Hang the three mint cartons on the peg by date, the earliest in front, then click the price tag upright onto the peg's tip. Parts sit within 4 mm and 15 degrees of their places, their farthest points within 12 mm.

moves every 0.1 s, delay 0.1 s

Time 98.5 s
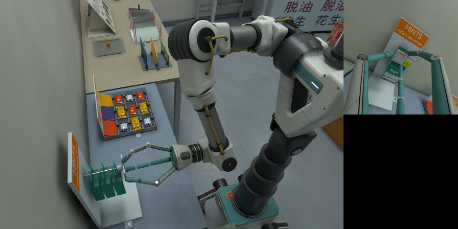C548 R469667341404499473473498596053t500467699i528516699m472516700e516583382

Rt500498500
hold
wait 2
R506499501
R512499503
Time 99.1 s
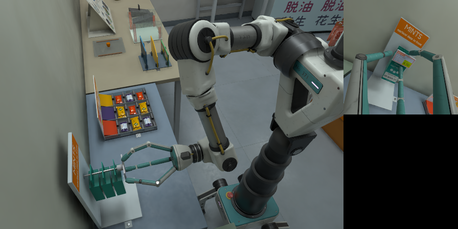C548 R469667341404499473473498596057t500465699i530518699m469517700e516583382

R524499506
R534499508
R541498510e506506488
R542498510500500500500e516503477
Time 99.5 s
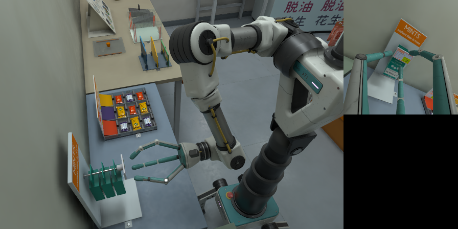C548 R478667344404500472472498596057t500465699i530518699m469517700e517584379

R533499509e521500473
R524499506500500500500e520497476
Re512497486
hold
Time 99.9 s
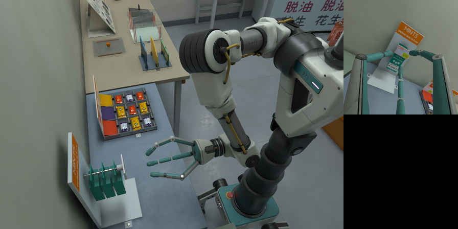C548 R487667347404500472472498596057t500465699i530518699m469517700e523584371

R502499500
hold
hold
hold
